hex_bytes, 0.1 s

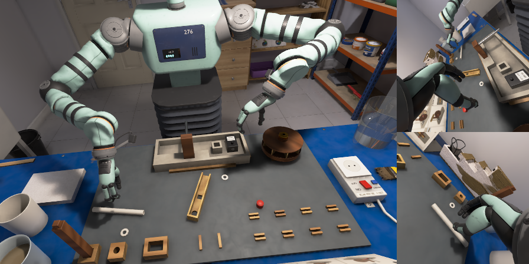R -288 549 375, 0 100 0, 4 0 -100, 20, tips 13 24 103, 18 55 105, 3 59 105. L 133 440 521, 0 100 0, 92 0 40, 56, tips 13 -5 105, 18 -74 105, 4 -73 105. Base. Camera 650, -5 66 75, 100 7 0

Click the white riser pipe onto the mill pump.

76084488C810811880ADF8008008008008008008008008008008008008008008004CE800800800800800800800800800800800800
